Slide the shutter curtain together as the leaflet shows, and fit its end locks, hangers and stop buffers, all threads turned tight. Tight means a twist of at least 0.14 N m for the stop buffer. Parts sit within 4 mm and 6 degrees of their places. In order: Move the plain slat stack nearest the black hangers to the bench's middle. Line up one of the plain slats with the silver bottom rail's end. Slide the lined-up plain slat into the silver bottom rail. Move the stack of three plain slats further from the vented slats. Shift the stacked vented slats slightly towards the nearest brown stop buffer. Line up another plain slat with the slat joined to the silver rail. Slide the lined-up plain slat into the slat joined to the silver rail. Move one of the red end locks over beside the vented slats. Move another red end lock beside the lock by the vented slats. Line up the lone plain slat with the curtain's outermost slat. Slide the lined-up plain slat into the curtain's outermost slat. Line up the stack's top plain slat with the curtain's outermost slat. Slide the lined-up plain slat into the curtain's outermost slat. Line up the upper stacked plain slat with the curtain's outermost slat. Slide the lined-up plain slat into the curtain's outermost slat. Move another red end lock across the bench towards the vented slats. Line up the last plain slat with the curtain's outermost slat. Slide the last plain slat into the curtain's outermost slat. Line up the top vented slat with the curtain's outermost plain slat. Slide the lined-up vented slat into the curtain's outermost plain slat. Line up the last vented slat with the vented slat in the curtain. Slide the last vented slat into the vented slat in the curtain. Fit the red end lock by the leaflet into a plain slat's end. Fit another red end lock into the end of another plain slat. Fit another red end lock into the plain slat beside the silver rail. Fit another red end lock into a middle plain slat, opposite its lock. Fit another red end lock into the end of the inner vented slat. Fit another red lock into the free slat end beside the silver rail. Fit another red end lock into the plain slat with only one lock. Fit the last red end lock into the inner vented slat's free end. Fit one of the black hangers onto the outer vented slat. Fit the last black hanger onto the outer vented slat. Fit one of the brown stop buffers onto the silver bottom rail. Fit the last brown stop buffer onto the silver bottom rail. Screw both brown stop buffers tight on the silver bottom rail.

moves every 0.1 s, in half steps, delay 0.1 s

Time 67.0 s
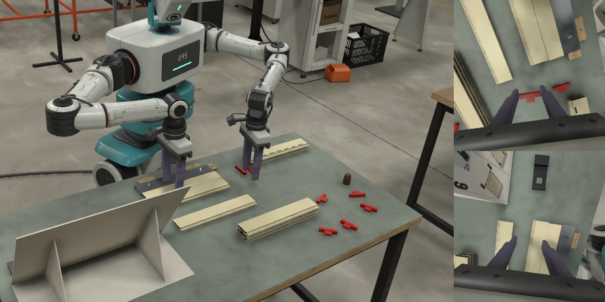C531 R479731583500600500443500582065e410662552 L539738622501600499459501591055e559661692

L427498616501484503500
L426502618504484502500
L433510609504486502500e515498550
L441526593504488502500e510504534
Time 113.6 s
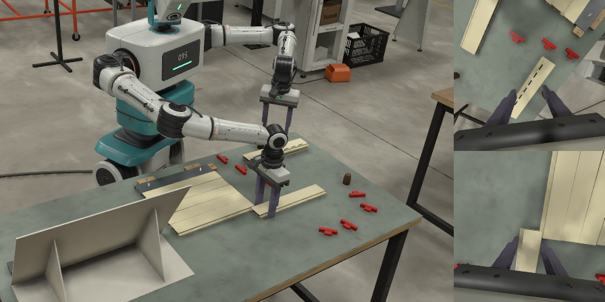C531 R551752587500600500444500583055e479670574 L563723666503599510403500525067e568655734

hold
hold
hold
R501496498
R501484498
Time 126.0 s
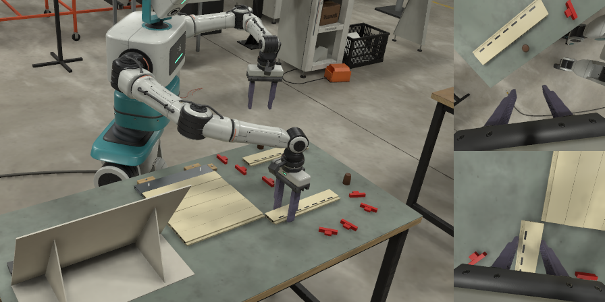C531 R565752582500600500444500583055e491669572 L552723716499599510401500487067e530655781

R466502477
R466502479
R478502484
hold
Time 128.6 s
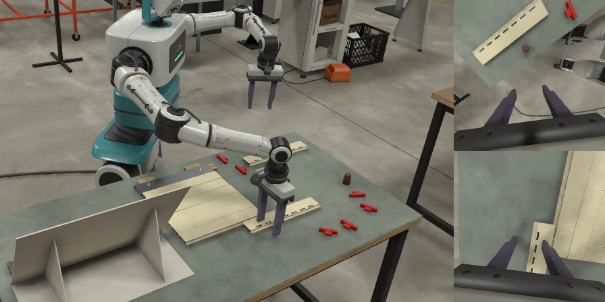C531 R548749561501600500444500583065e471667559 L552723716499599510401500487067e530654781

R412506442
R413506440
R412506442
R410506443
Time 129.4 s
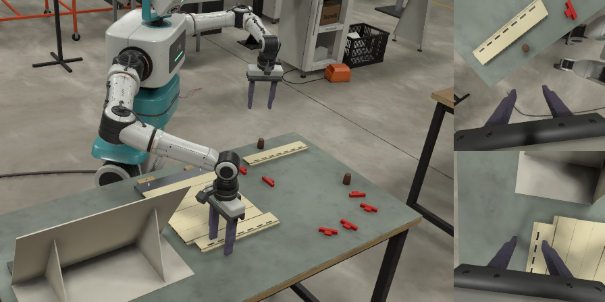C531 R513749538500600500443500582065e441664551 L552723716499599510401500487067e530654781

hold
hold
R497494500
R497480500500498500500
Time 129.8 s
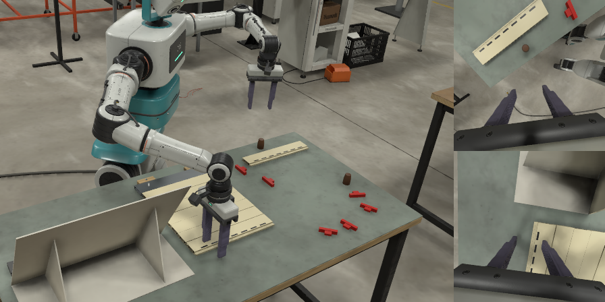C531 R512749537500600500443500582065e440664551 L552723716499599510401500487067e530654781

R501452504500492500500
R505436514500480500500
R508450533500452500500
R512474550500424500500
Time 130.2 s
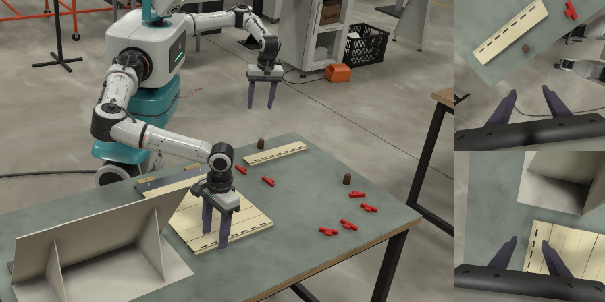C531 R512739539500600500433500575065e438662551 L552723716499599510401500487067e530654781

R515492559500410500500
R516498561500408500500
R514500562501408502500e518496500
R514502562501408502500e521496500
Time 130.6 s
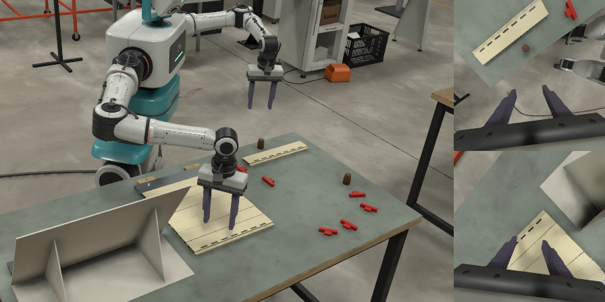C531 R515737552500600500401500517065e441662551 L552723716499599510401500487067e530654781

R516504561500410500500e523498499
R515506556500416500500
R511520543500438500500
R505534524501462502500
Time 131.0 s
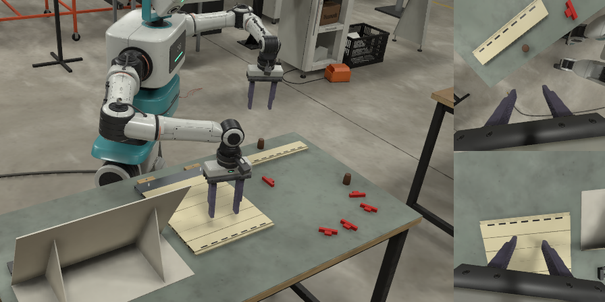C531 R518738563500600500409500459065e444662551 L552724716499599510401500487067e530654781

R502526511501482502500
hold
R500500500
hold
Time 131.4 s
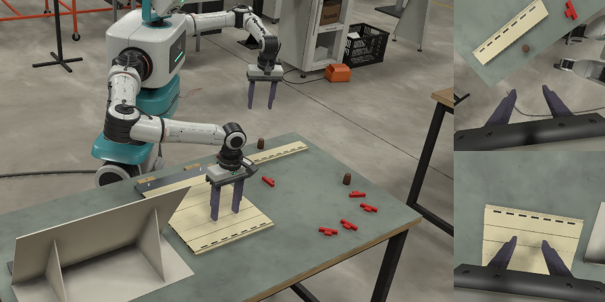C531 R519742567499600500418499443065e447663551 L552723716499599510401500487067e530654781

hold
hold
R500500500502500499525
hold
hold
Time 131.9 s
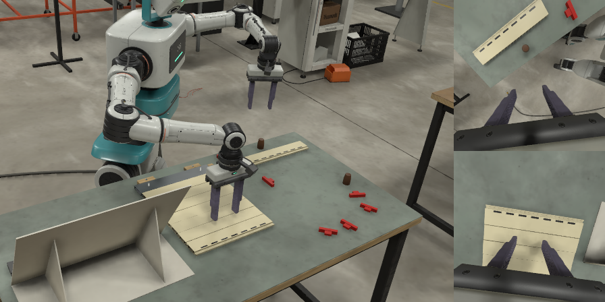C531 R519742566500600501418500443065e446663551 L552723716499599510401500487067e530654781

hold
hold
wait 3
R496518495498502501500
R492536494
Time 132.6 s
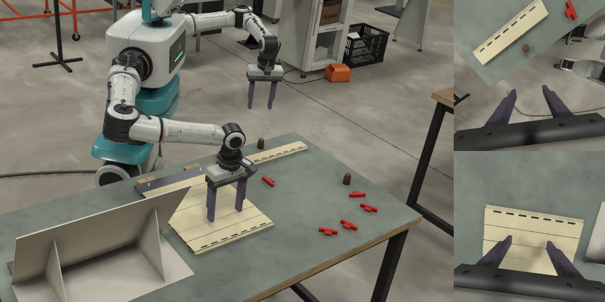C531 R519743566500600501417500444090e446663551 L552723716499599510401500487067e530654781

R495538497
R497526500
R498514501
R500506503499498498500
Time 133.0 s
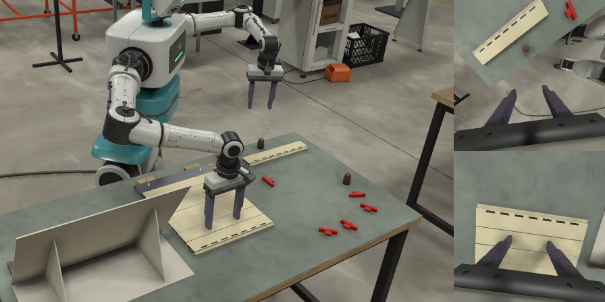C531 R518749566500600500417500444090e446664551 L552723716499599510401500487067e530654781

hold
hold
hold
R498494501
R500478503
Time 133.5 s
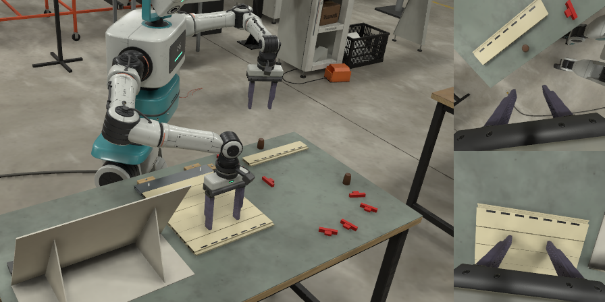C531 R518749566500600500417500444090e446664551 L552723716499599510401500487067e530654781

R504450510500506500500
R510434526500514500500
R521450564500528500500
R535476600501544502500e565496510
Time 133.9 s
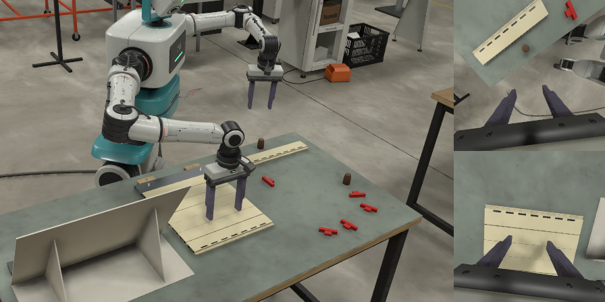C531 R519739570500600500413500450090e448663552 L552723716499599510401500487067e530654781

R541494616501552502500e580494515
R540498619500554500500e588500524
R539500620500556500500
R539500620500556500500
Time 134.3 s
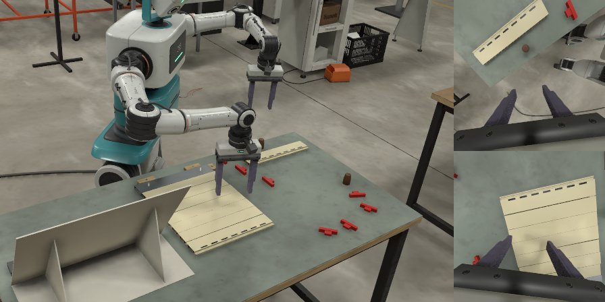C531 R528737596500600499401499487090e468663557 L552723716499599510401500487067e530654781

R540500619502556499500
R540500619502556499500
R540500619502554499500e591500567
R540500619502554499500
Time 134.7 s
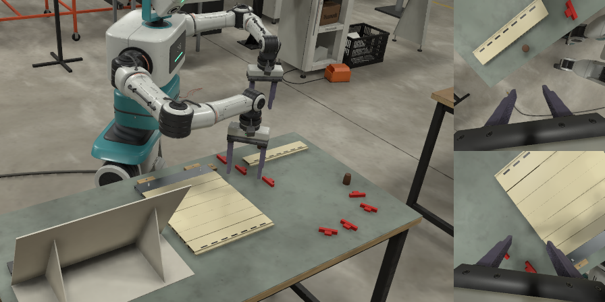C531 R536737622499600499404499529090e488664569 L552723716499599510401500487067e530654781

R540500619502556499500
R540500619502556499500
R539500617502554499500
R537504612500550497500
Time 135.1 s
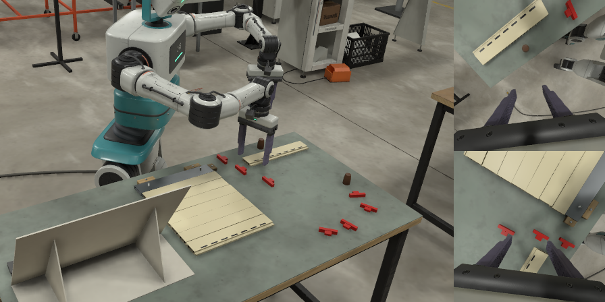C531 R544737645499600500421499561090e501665584 L552723716499599510401500487067e530654781

R528514587500540497500
R520520557502526499500
R511514525502514499500
R504506507
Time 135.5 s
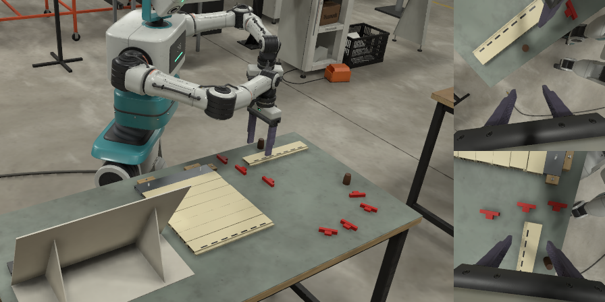C531 R551740665499600500443500582090e511667602 L552723716499599510401500487067e530654781

hold
hold
hold
hold
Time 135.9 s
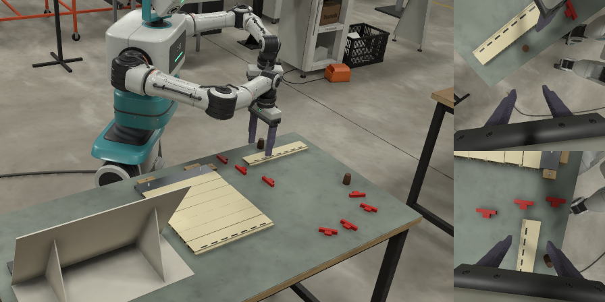C531 R551740665500600500444500583090e510667602 L552723716499599510401500487067e530654781

R502524499500498500492
R502548499
R500556500
R501546502
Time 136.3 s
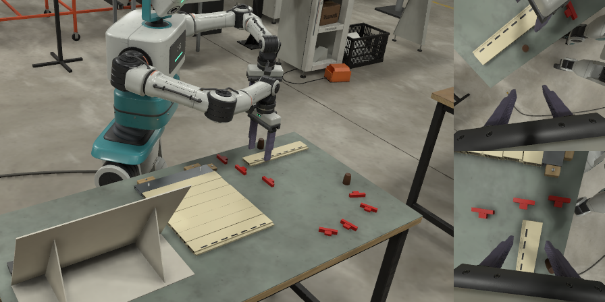C531 R551748665499600500444500583082e510671602 L552723716499599510401500487067e530654781

R501526502
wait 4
R500500500500500500462
hold
hold
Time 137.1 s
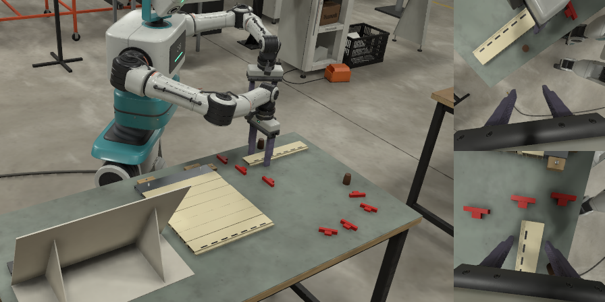C531 R551752665500600500443500582082e510673603 L552723716499599510401500487067e530654781

hold
hold
hold
R499494498
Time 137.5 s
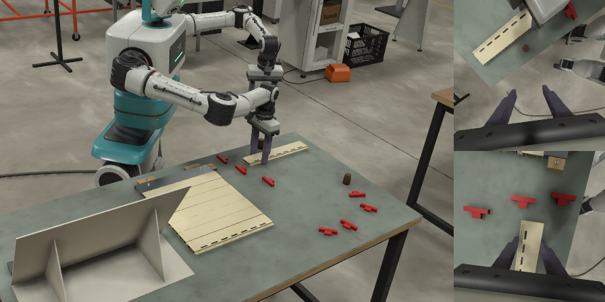C531 R551752665500600500443500582055e510673603 L552723716499599510401500487067e530654781

R500462497
R504430489
R511430455
R522448416
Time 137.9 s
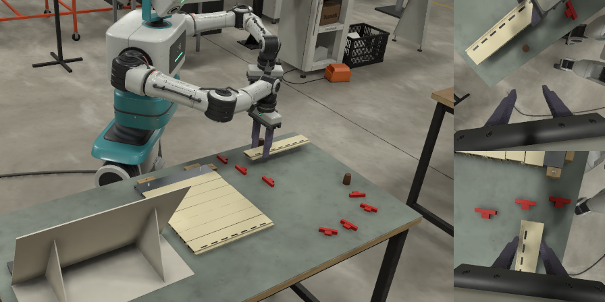C531 R552740661500600500443500582055e509667599 L552723716499599510401500487067e530654781

R530474389
R531492377
R531498374
R532498373
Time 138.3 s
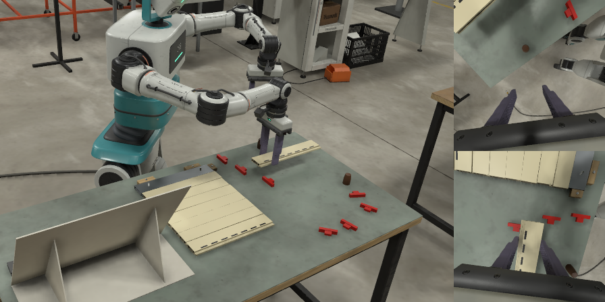C531 R558737638499600500443499582055e504665588 L552723716499599510401500487067e530654781

R532500373
R532500373
R532500373
R532500373
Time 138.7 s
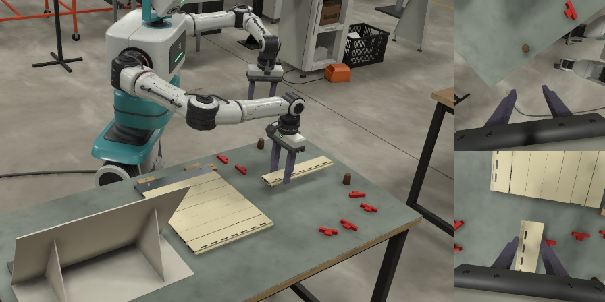C531 R566737607499600501443499582055e497665578 L552723716499599510401500487067e530654781

R534500375
R534502377
R528514393
R523528414
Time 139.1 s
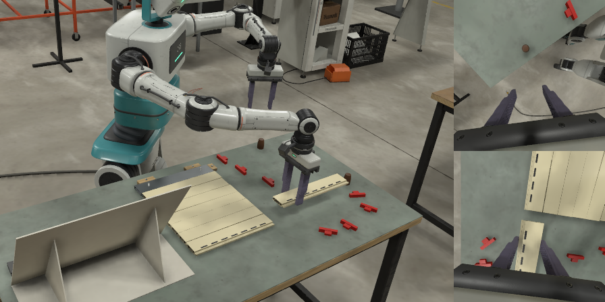C531 R572738583499600501444498583055e497665578 L552723716499599510401500487067e530654781

R516540449
R507542481
R503526497
R503508503
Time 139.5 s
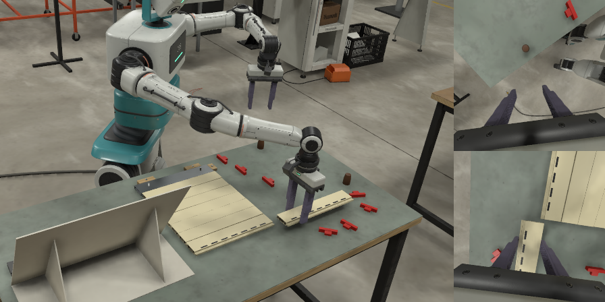C531 R574746574499600500444499583055e500669583 L552723716499599510401500487067e530654781

hold
hold
R501514502502502499500
R501526504
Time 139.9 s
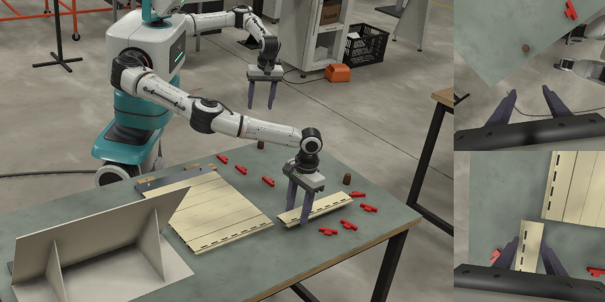C531 R574746574500600500444500583055e500669583 L552723716499599510401500487067e530654781

R500526503
R497520500
R492512494
R485504489
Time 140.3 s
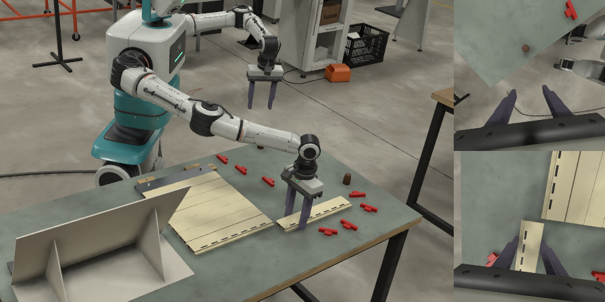C531 R574752574500600500444500583055e500672583 L552723716499599510401500487067e530654781

R476502481
R467502478
R463502476
R466502477
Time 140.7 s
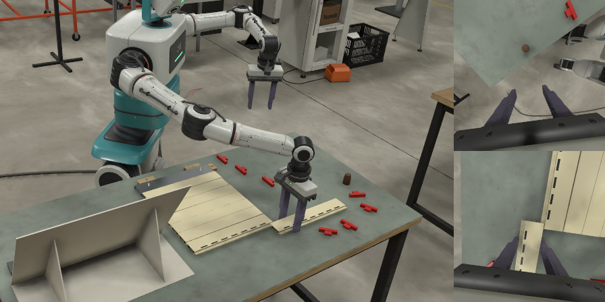C531 R567752570500600500444500583055e493672575 L552723716499599510401500487067e530654781

R478502484
hold
hold
hold
R518502511
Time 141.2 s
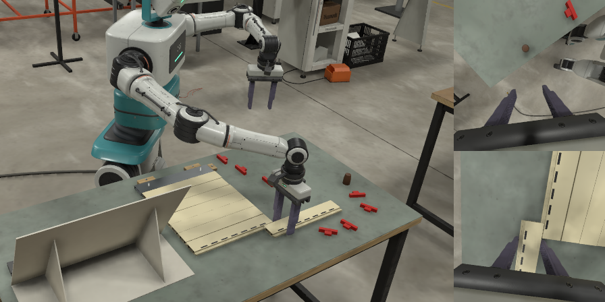C531 R564752568500600500444500583055e490672572 L552723716499599510401500487067e530654781

R533502522
R541502528
R539502527500500497500
R539502527
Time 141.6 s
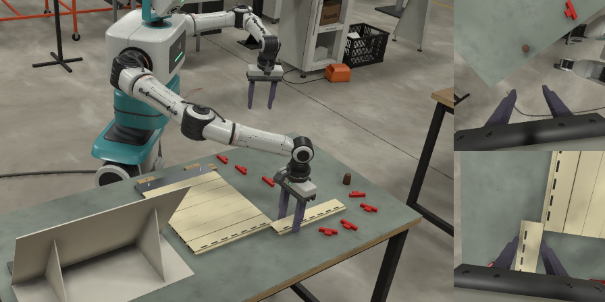C531 R571752572500600500444500583055e498672580 L552723716499599510401500487067e530654781

R538502525
R524502516
R511502506
hold
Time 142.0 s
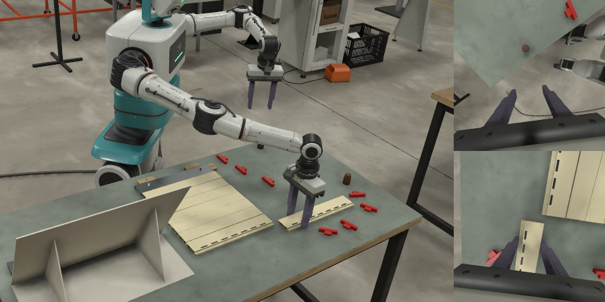C531 R576752576500600500444500583055e503672588 L552723716499599510401500487067e530654781

hold
R500500500500500500500
hold
hold
hold
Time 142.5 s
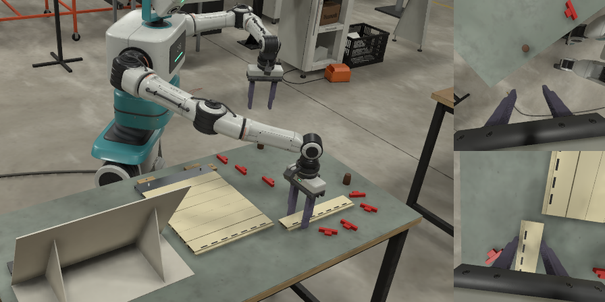C531 R576752576500600500444500583055e503672588 L552723716499599510401500487067e530654781

R500500500500500500535
hold
hold
hold
hold
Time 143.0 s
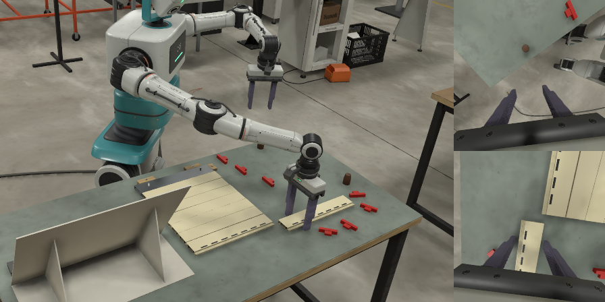C531 R576752576500600500444500583090e503672588 L552723716499599510401500487067e530654781

hold
hold
R502492499
R502480499
R496452498500496500500
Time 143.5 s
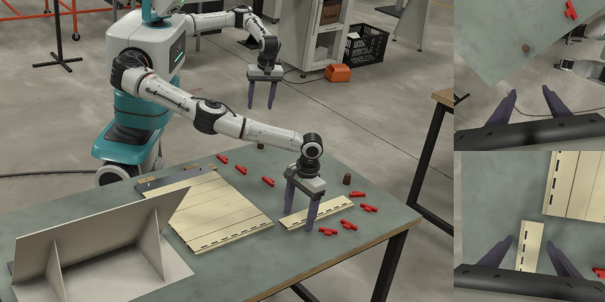C531 R576750576500600500444500583090e503672588 L552723716499599510401500487067e530654781

R485430492500488500500
R456438480502466499500
R423466469500444500500
R401486459501428502500
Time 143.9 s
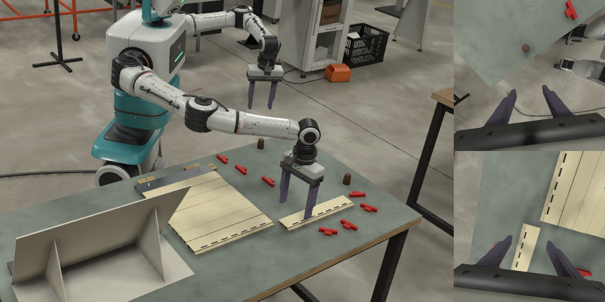C531 R570738573501600500430501571090e497666578 L552724716499599510401500487067e530654781

R387494453501416502500
R377500448501408502500
R373502446501406502500
R372504448501406504500
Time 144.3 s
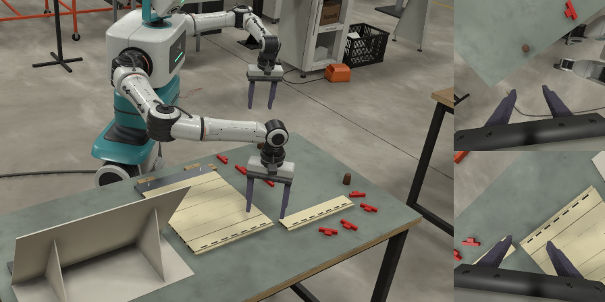C531 R545737562501600500401501515090e473665559 L552723716498599510401500487067e530654781

R374504448501406504500
R389510456501416502500
R421528468501440502500
R454536481500466503500
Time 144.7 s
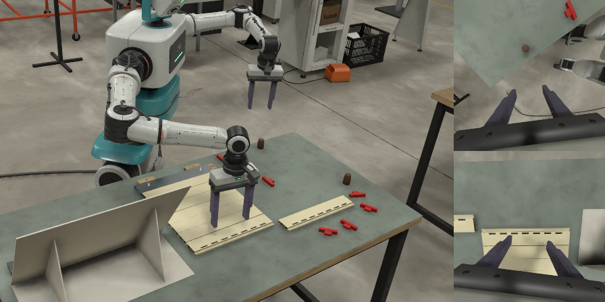C531 R520738552501600500412501453090e447663551 L552723716499599510401500487067e530654781

R482522492500486503500
hold
hold
hold
R524480509500516500492
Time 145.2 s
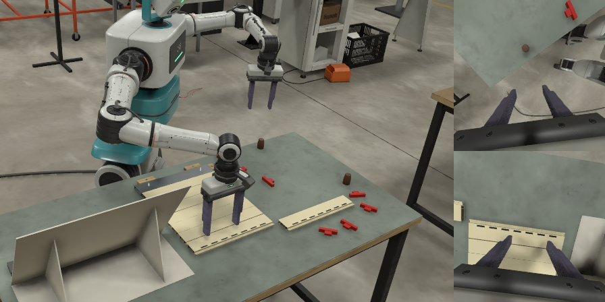C531 R516742551500600500417500444090e442664551 L552723716499599510401500487067e530654781

R550464520500536500500
R580472534500560500500
R601490542500578500500e599500519
R613498547500584500500
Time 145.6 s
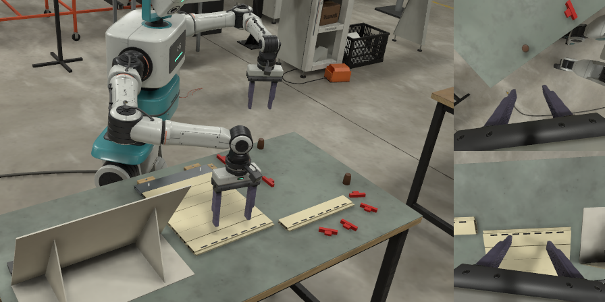C531 R526737555500600501405500468090e452664552 L552723716499599510401500487067e530654781

R614498549499584498500
R614500549499586498500
R615502546499586498500
R613502547499584498500
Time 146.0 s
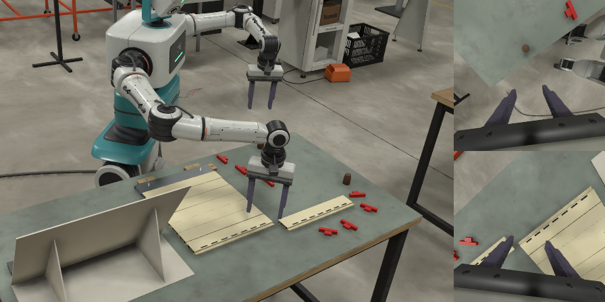C531 R554737567499600501408499539082e483665565 L552723716499599510401500487067e530654781

R608504544499580498500
R583512534497562497500
R555520521497542497500
R528516507499522498500
